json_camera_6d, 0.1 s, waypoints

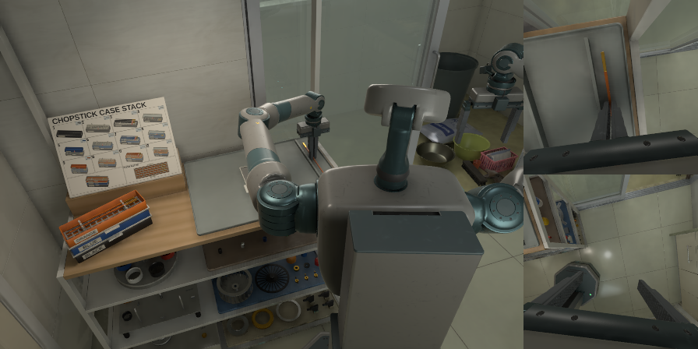R 696 -114 1164, 7 79 61, 99 0 -11, 128. L 223 -83 1601, 7 79 61, 96 -22 17, 4. Base. Camera 951, -7 -79 -61
{"right": {"position": [0.696, -0.114, 1.164], "rotation": [0.084, -0.616, 0.784, 0.994, -0.002, -0.108], "gripper": 0.128}, "left": {"position": [0.223, -0.083, 1.601], "rotation": [-0.269, -0.578, 0.770, 0.961, -0.220, 0.170], "gripper": 0.004}, "base": [0.000, 0.000, 0.000]}

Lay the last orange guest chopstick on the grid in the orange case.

{"right": {"position": [0.696, -0.114, 1.164], "rotation": [0.084, -0.616, 0.783, 0.994, -0.003, -0.109], "gripper": 0.128}, "left": {"position": [0.198, -0.130, 1.552], "rotation": [-0.268, -0.579, 0.771, 0.961, -0.223, 0.166], "gripper": 0.000}, "base": [0.000, 0.000, 0.000]}
